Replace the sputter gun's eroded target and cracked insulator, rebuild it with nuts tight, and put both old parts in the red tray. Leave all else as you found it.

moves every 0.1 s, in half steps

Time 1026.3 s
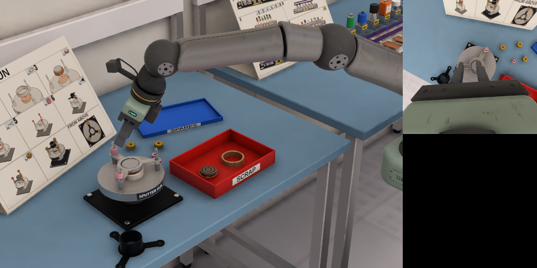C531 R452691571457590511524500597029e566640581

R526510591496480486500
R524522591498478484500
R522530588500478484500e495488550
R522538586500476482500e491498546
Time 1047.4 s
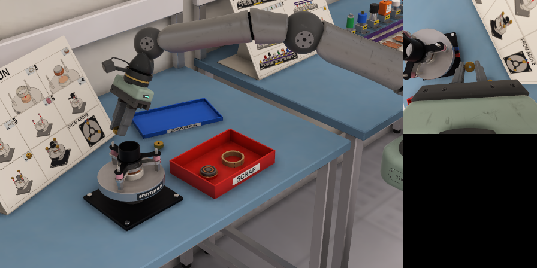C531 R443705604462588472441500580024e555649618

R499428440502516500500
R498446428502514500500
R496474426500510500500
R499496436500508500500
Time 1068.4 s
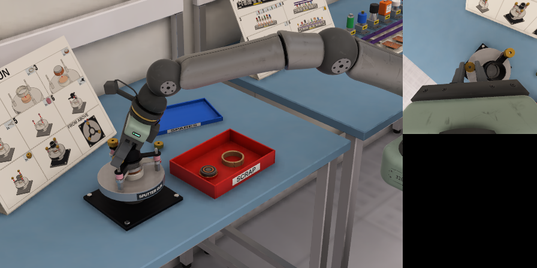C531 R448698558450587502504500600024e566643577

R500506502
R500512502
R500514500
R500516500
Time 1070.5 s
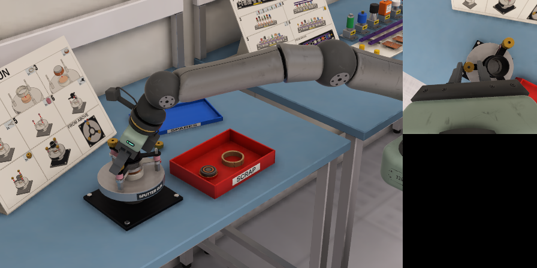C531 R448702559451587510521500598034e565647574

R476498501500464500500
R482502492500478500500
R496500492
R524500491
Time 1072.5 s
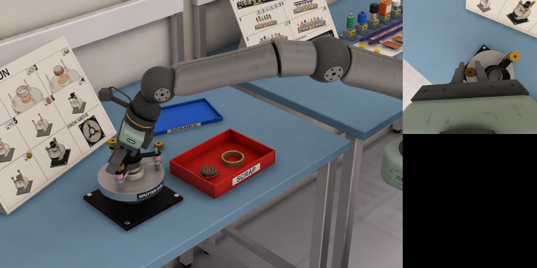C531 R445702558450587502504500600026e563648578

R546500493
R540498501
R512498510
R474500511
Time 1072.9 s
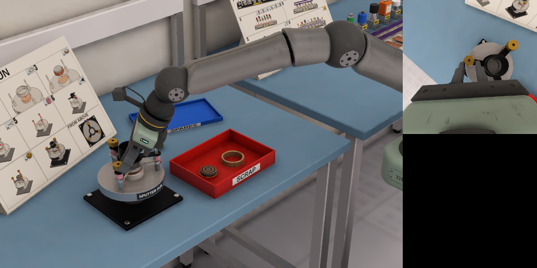C531 R452702558450586501504500600026e569639576

R452502507
R462502501
R490502492
R522502491
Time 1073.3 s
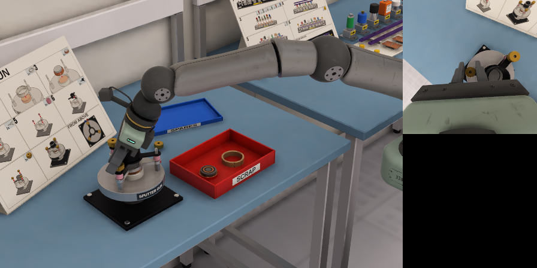C531 R445702558450587502504500600026e563648578

R546500493
R540500501
R512500508
R474500511
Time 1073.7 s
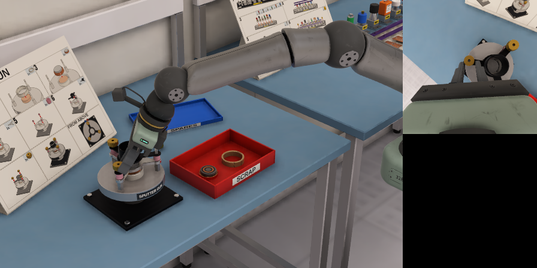C531 R452702558450586501504500600026e569639576

R452500507
R462502501
R490502492
R524502491
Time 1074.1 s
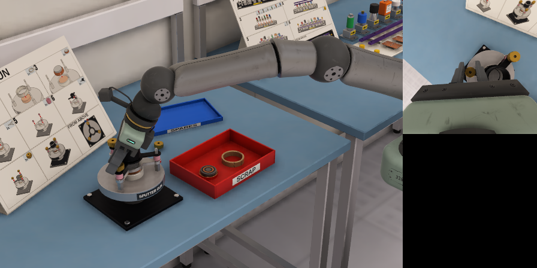C531 R445703558450587502504500600026e562648578

R546500493
R540498501
R512498508
R476500511
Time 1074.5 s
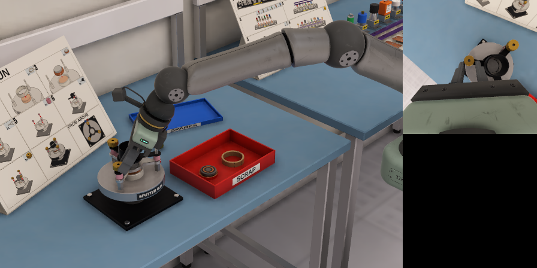C531 R452702558450586502504500600026e569639576

R452502507
R460502501
R490502492
R524500491
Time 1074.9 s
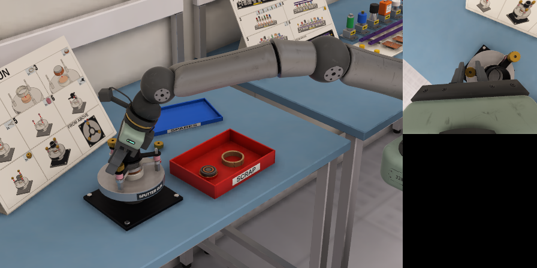C531 R445703558450587502504500600026e563648578

R546500495
R540498501
R512498510
R474500511
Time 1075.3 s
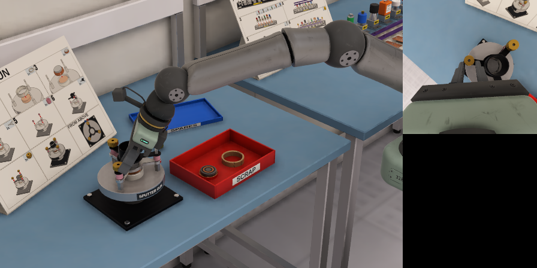C531 R452702558450586502504500600026e569639576

R450502507
R462504501
R490502494
R524500491
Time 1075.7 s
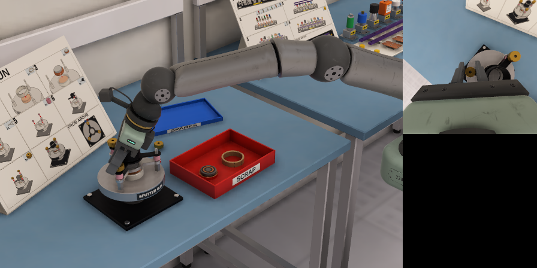C531 R445703558450587502504500600026e563648578

R546500493
R538498501
R516498510
hold
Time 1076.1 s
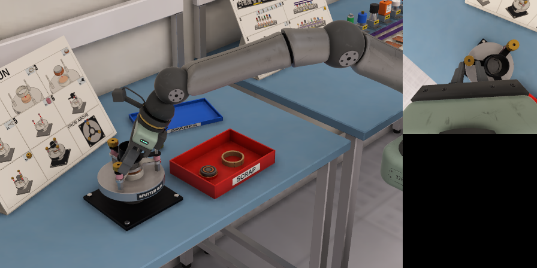C531 R452703558450586501504500600026e569639576

hold
hold
R472500507
R448500507
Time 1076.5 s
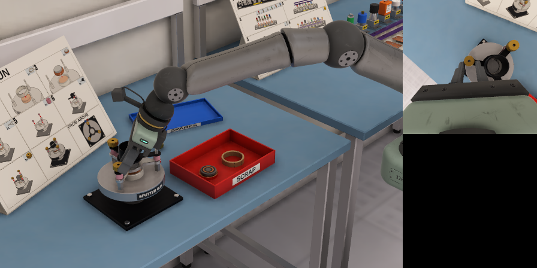C531 R450702558450587501503501600026e567641577

R458504501
R490502494
R524500491
R546500495
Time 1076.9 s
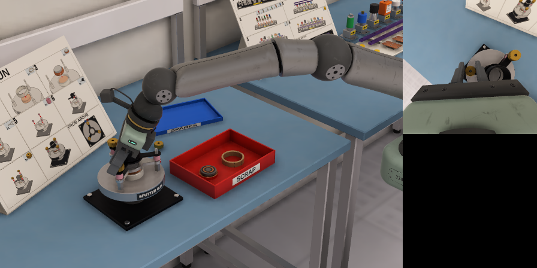C531 R447703558450587502504500600026e564645577

R538498501
R512498510
R476500511
R452502507
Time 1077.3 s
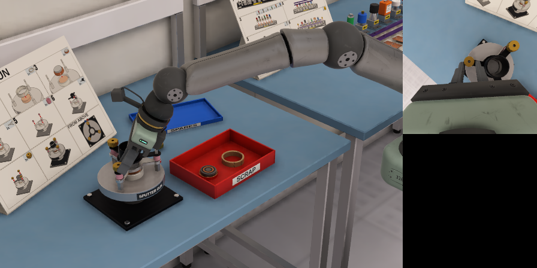C531 R450703558450587501503500600026e567641577

R460502501
R488502494
R524500491
R546500493
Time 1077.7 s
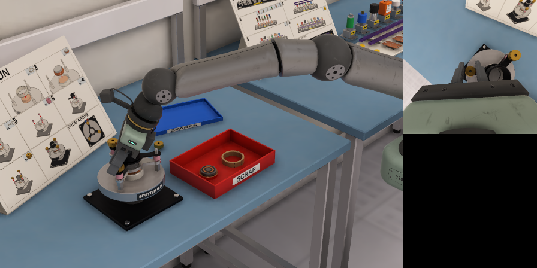C531 R447703558450587502504500600026e564645577

R540498501
R510500510
R474500511
R452502507
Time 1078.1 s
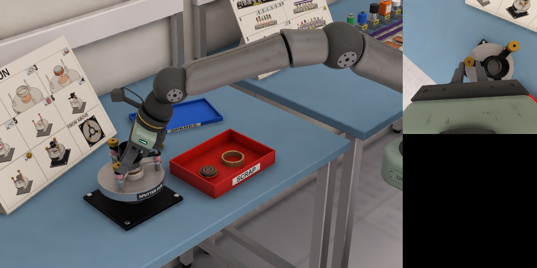C531 R450703558450587501503500600026e567641577

R462502501
R490502492
R524500491
R546500493
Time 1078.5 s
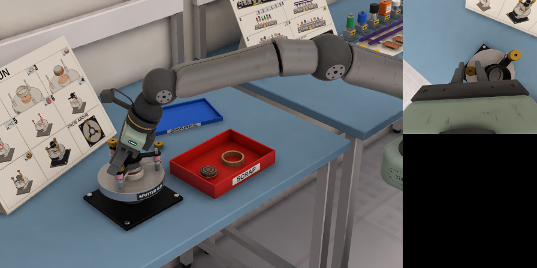C531 R447703558450587502504500600026e564645577

R538498501
R510500510
R476500511
R452500507
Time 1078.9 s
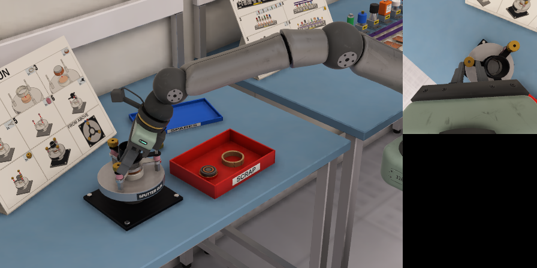C531 R450703558450587501503500600026e567641577

R460502501
R488504494
R524500491
R546500493e545442477
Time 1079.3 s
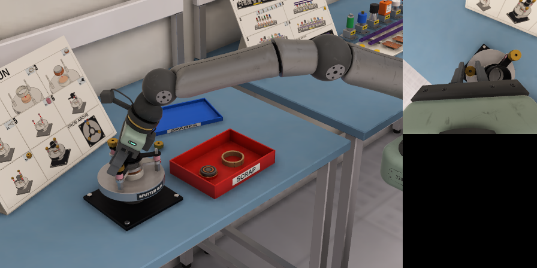C531 R447703558450586502504500600026e564645577

R540498501e536454485
R512500508
R476500511
R452500507
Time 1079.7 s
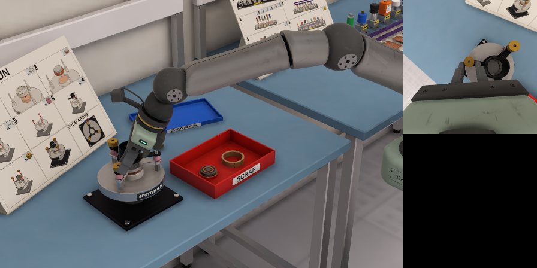C531 R451703558450587501503501600026e567642576

R460502501
R486504494502498500500
R510500492500484500500
R522500493500470502500
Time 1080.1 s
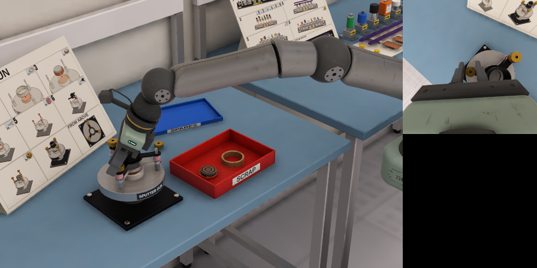C531 R446703558450587499498500600026e563647578

R520498498500462502500
R508498502500462500500
R502500502500462500500
R502500500500462500500
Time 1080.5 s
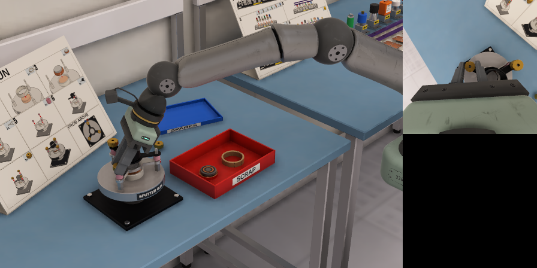C531 R448703558452586485470500595026e564640585

R500500500500464500500
R500500500500470500500
R500500500500482498500
hold
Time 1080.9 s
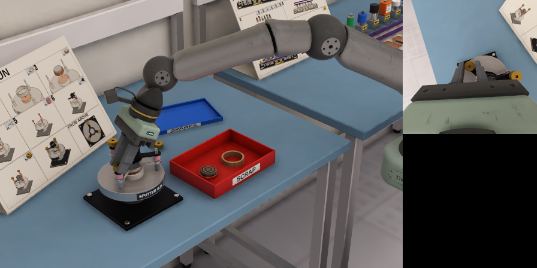C531 R449703558457587475450500586026e562641591

hold
R500500502498500500489
hold
hold
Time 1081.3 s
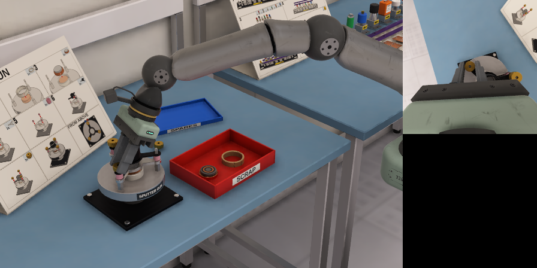C531 R449703558457587474449501586024e562641591

hold
R500500502500504500500
R500500502500516500500
R500500502500532500500
R500500502500540500500
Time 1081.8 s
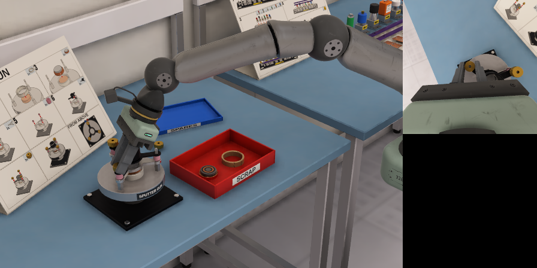C531 R449703558454587479459501591024e563640589

R500500502500542500500
R500500502500540500500
R498500502500540500500
R498500502500540500500
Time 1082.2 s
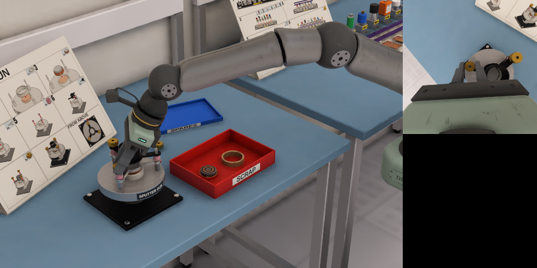C531 R448703558450586496492500600024e566641580

R500500502500540500500
R500500502500540500500
R500500502500536500500
R498500502500522500500
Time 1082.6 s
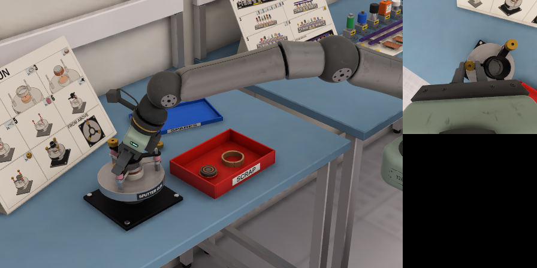C531 R449703558451587509518500598024e566646574

R498500500500510500500
hold
hold
R498500502500502500510
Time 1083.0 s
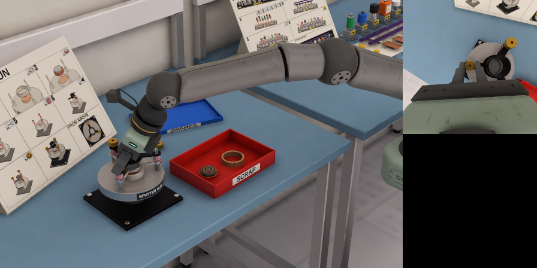C531 R449703558451587510520500598024e565647573

R498500502500502500507
hold
R500502498
R500498498
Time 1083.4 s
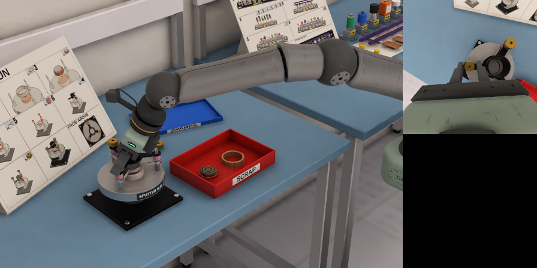C531 R448703559451587511521500598031e565648573

R500488498
R500472500
R502450508498496498500
R504436520498494496504
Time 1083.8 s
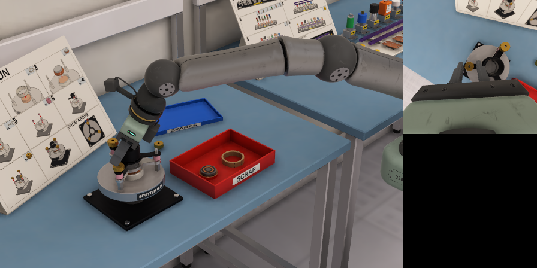C531 R449697559452587510520500598031e565646575

R511444550500492494500
R518464574500490490500
R522488592498488488500
R522506596498486488500
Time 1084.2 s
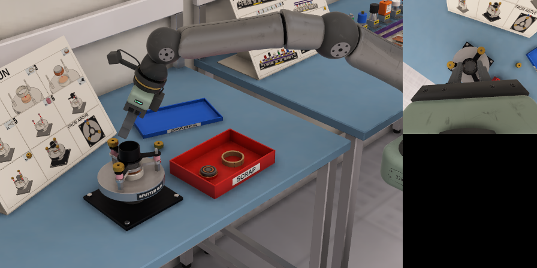C531 R453689577458591505511500599035e567637584

R524520595498484486500
R524528593500484484500
R522536592500482484500
R522540590500482484500
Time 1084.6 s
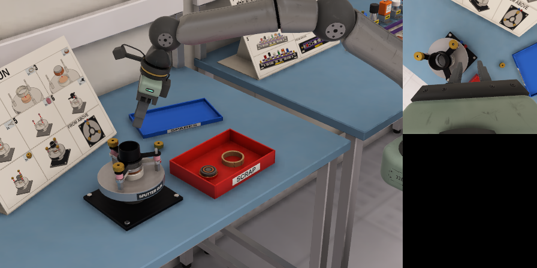C531 R457694595467594500499500600035e567632596

R522544590500482484500
R520550586502482484500
R520556584502484486500
R520560578502486486500
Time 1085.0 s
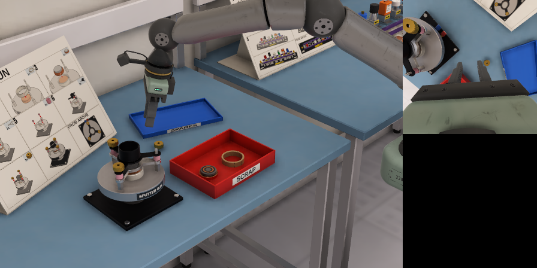C531 R462707616479598496485501599035e564634607

R520566574504486488500
R516572566504486488500
R511572550502490490500
R507566534502492494500
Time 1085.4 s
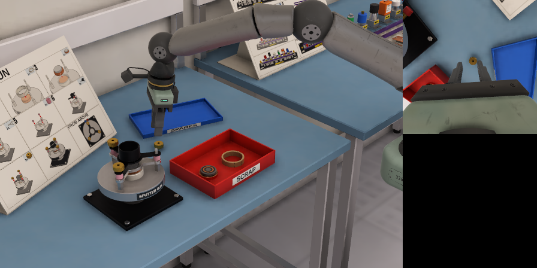C531 R465721628487599497476500597035e559641614

R504548518502494496500
R502530506500496496500
R500514502
hold
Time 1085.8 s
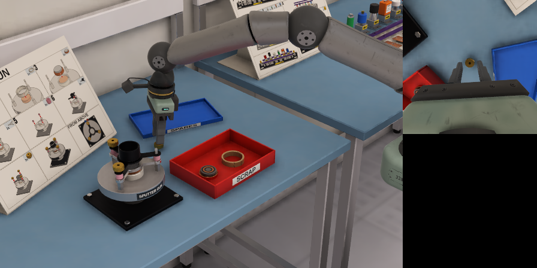C531 R466729631490599497473501596035e557645616

hold
R500508500
R502516500
R502524498
R500524498
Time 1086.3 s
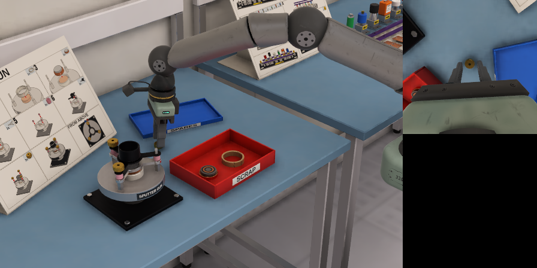C531 R466732631490599497473501596035e557646616

R498518500
R500510500
R500506500
hold
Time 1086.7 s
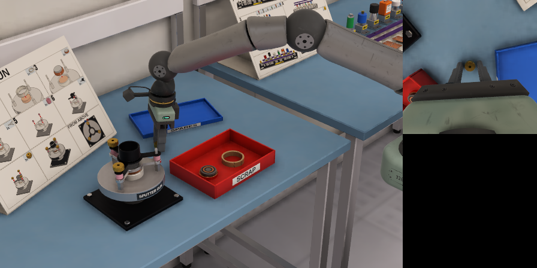C531 R466735630490599497473501596035e556647616

hold
R500498500500502500465
hold
R500500500
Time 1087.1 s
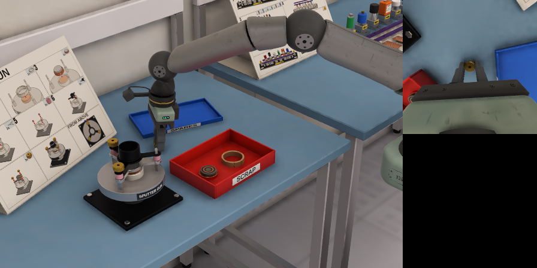C531 R466735630490599497474501597024e556647616

hold
hold
hold
R500488500
R500472496
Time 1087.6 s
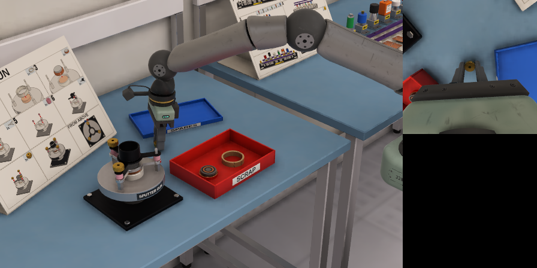C531 R466733630490599497474501597024e556647616

R502448486
R501430472
R503424456
R503426442502498500500
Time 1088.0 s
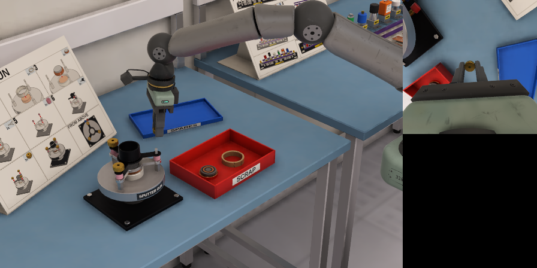C531 R467718623490599497474500597024e559641613

R502432434
R504436428
R504442422
R504448418
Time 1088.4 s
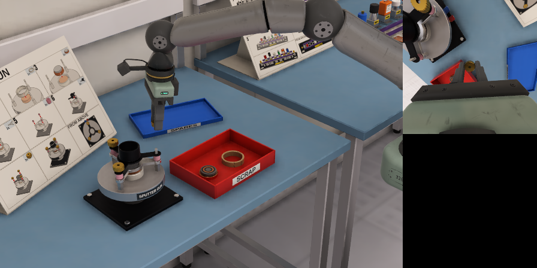C531 R467704606490599497473500596024e563636605

R504454416
R504458414
R506466412
R506478412
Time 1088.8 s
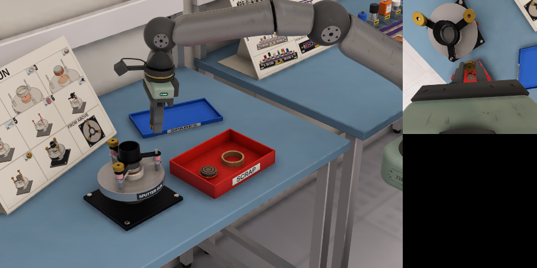C531 R468696589490599498473500596024e565635597

R504494424
R503508442
R501518470
R500520490
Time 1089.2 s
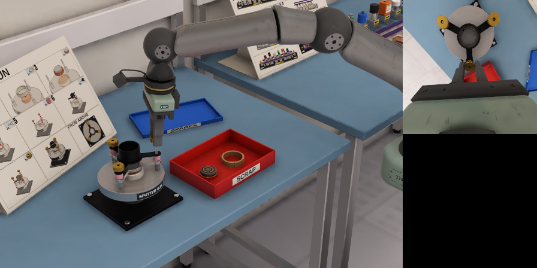C531 R469697576490599498473500596024e565637591

R500514500
R500504500
hold
hold
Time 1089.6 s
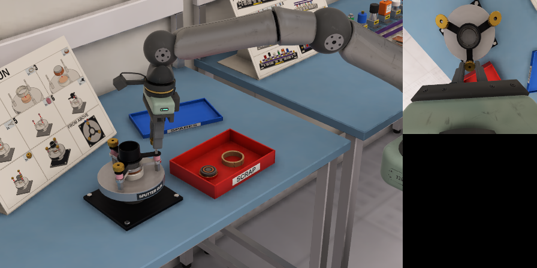C531 R469699576490599497473500596024e565637591

R500506500
R500512500
R500516500
R500516500
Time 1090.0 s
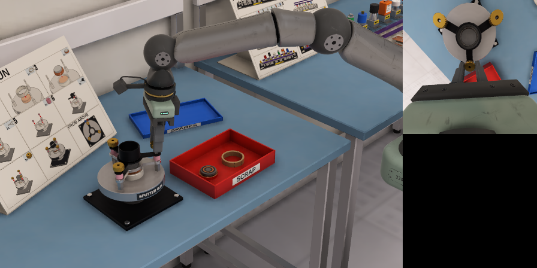C531 R469702576490599497473500596024e564637591

R500516500
R500514500500502500500
R500506500500516500500
R500506500500532500500e504504482
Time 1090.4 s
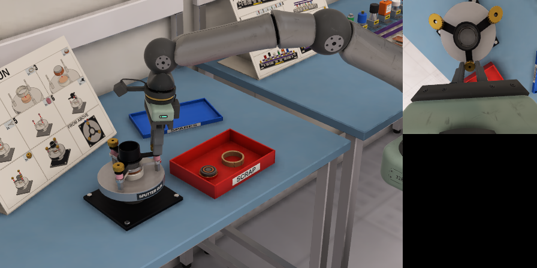C531 R469703576490599498478500598024e564638590

R500506500500538500500
R500506500500536500500
R500506500500522500500
hold
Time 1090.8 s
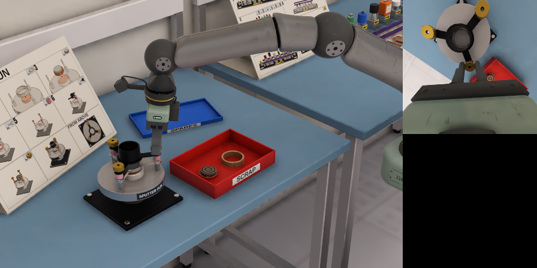C531 R469703576489599500502500600024e565638587

hold
R500506500500502500510
hold
R500504500500498500500
